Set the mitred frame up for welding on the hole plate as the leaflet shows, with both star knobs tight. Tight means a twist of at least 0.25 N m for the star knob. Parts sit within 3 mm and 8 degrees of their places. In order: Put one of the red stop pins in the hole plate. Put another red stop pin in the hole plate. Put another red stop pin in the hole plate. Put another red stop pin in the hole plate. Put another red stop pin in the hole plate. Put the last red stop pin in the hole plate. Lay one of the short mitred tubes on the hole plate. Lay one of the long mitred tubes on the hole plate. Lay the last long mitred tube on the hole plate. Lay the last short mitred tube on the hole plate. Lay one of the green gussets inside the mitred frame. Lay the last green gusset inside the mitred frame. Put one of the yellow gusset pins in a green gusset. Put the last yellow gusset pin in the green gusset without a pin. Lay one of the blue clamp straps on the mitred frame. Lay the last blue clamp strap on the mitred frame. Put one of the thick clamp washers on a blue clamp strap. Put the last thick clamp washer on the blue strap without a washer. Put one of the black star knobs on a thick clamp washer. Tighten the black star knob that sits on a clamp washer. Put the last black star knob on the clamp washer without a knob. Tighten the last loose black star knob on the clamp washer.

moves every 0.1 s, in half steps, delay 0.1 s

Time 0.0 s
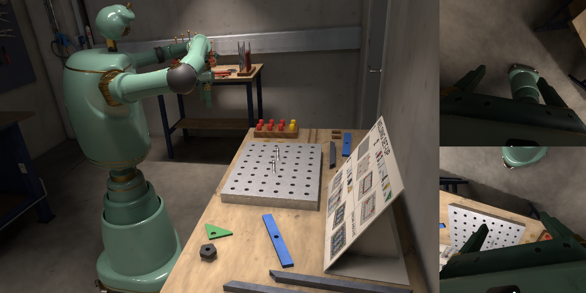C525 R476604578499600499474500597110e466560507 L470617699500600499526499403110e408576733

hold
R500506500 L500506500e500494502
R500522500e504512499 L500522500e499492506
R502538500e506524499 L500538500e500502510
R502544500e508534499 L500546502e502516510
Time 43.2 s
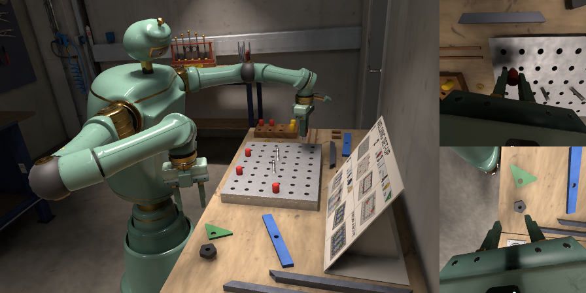C525 R469630438500600500600500508050e403583408 L572641562499600501449500414023e524586619

L511526409
L507536444
L504534477
L501522496
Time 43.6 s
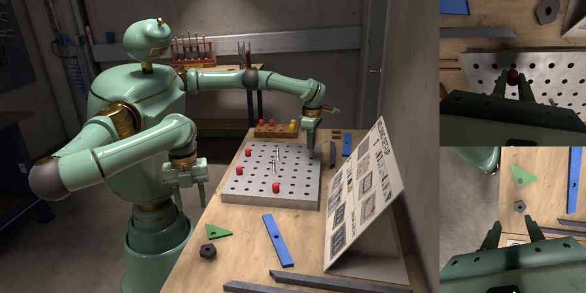C525 R469630438500600500600500508050e403583408 L574648545499600501449500414023e526589598

L500510502
L500502502
hold
hold
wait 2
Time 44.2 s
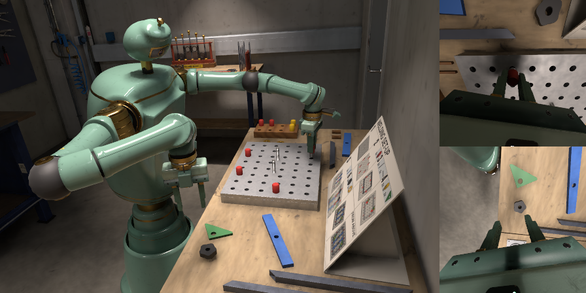C525 R469630438500600500600500508050e403583408 L574650545500600500449500414023e525591598

hold
L498500502500500498500
L496504503
L496508503
L498508502
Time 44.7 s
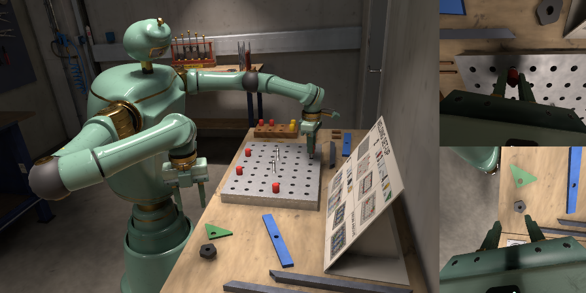C525 R469630438500600500600500508050e403583408 L574651545500600500449500414023e525591598

L500508500
L500508500
L498508500
L498508500
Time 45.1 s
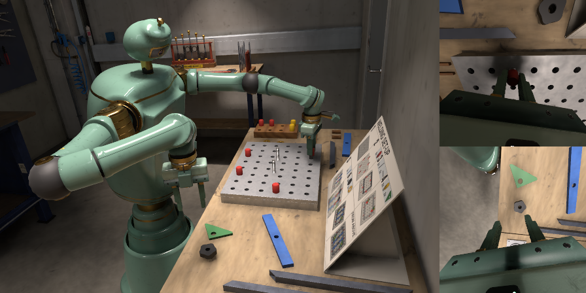C525 R469630438500600500600500508050e403583408 L574653545500600500449500414023e525592598

L498510500
L498510500
L498508500
L498508500
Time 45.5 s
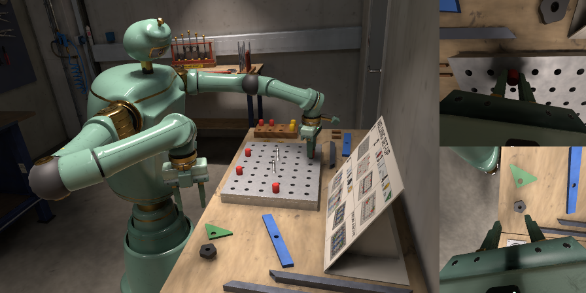C525 R469630438500600500600500508050e403583408 L574655545500600500449500414023e525594598

L498506500
hold
hold
hold
L498498500500500500514
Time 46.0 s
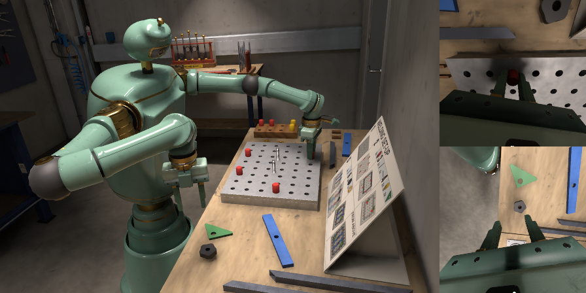C525 R469630438500600500600500508050e403583408 L574657545500600500449500414023e525595598

L498498500500500500511
hold
hold
L500488502
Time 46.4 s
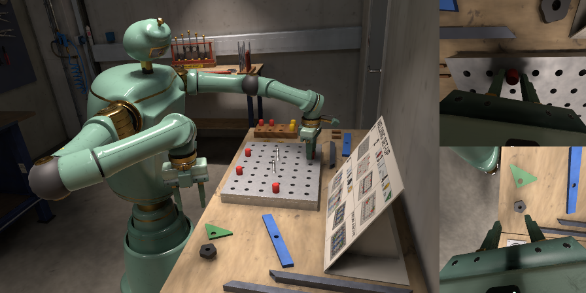C525 R469630438500600500600500508050e403583408 L574657545500600500449500414034e525595598

L500468502
L498442500
L498420500
L500416502
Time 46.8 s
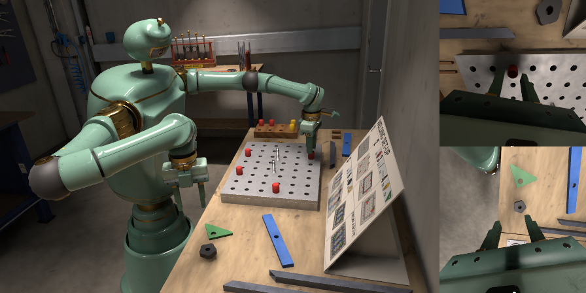C525 R469630438500600500600500508050e403583408 L574648545501600500449500414034e525591599

L500430500
L498452500500500502516
L498470500e499476496
L498484500
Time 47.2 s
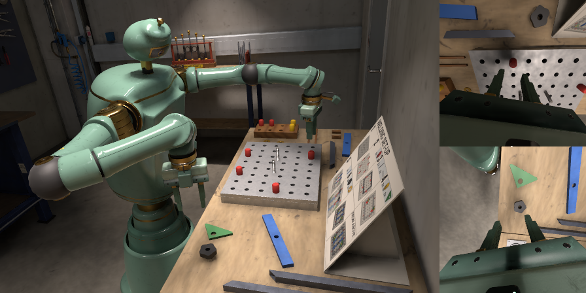C525 R469630438500600500600500508050e403583408 L574634545500600500449500414050e526582599

hold
hold
L500500500
hold
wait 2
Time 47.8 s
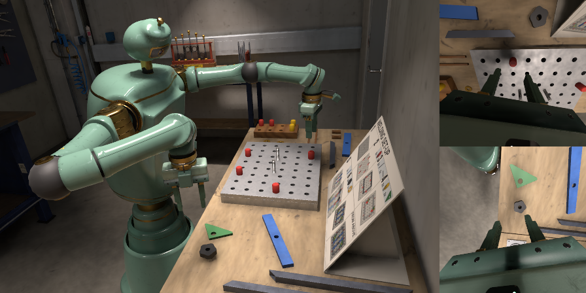C525 R469630438500600500600500508050e403583408 L574634545500600500449500414050e526581599

B501501500
B505502500
B510505500
B514507500
B517509500
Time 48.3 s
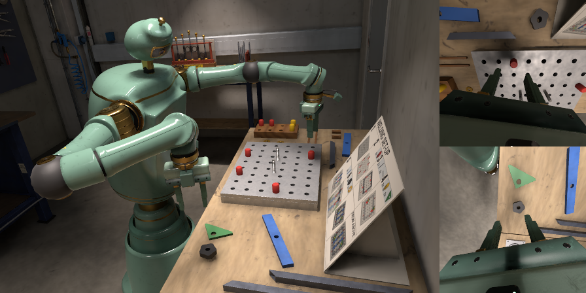C525 R472630439501600500600499508050e407583409 L577633546500600500449500414050e530581599

B520510500
B521511500
R500500500 B520511501
B518509501
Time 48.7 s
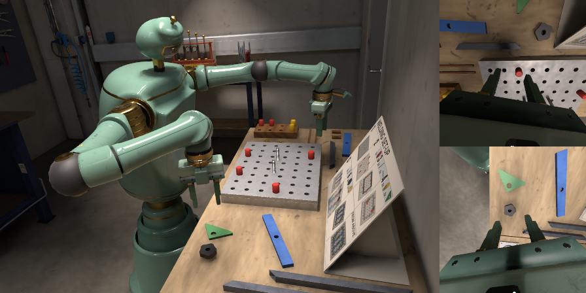C525 R480630440501600500600499508050e414583411 L585633547500600500449500414050e537581601

B514507500
B510505500
B506503500
hold
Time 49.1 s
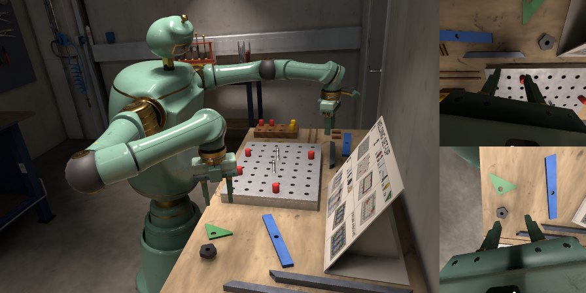C525 R488630442500600500600500508050e422583412 L593634549500600500449500414050e544581602

hold
hold
hold
hold
